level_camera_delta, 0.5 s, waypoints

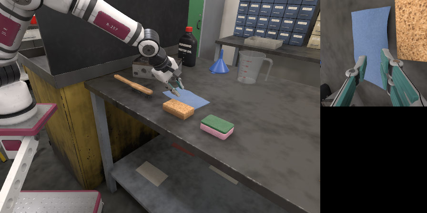R 76 356 757, 45 82 35, -65 57 -50, 24. Camera 1281, 1 50 86, 100 -1 0

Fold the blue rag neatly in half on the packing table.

R502471501486499519526
